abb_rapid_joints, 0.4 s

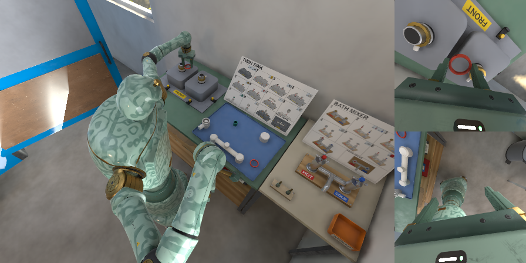R joints 129 48 -88 120 -103 125 -148, 366 -189 381, 0 0 -100, 0 -100 0, 110. L joints 114 116 -95 75 123 -119 -104, 162 744 193, 1 -2 -100, -98 22 -1, 51. Torso joints 307. Base. Camera 367 -426 1067, -8 56 -83, 100 10 -3
T_ROB_R: MoveAbsJ [129.1,48.2,-88.5,120.4,-103.2,124.6,-148.4], vmax, fine, tool0;
T_ROB_R: g_MoveTo 110.0;
T_ROB_L: MoveAbsJ [113.6,116.2,-95.2,74.8,122.6,-119.2,-104.0], vmax, fine, tool0;
T_ROB_L: g_MoveTo 50.8;
Set_torso [306.8];
Set_base [0.0,0.0,0.0];

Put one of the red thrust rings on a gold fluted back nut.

T_ROB_R: MoveAbsJ [129.2,48.1,-88.5,120.3,-103.2,124.7,-148.4], vmax, fine, tool0;
T_ROB_L: MoveAbsJ [114.6,115.5,-94.8,64.7,119.8,-118.4,-105.5], vmax, fine, tool0;
T_ROB_L: g_MoveTo 42.6;
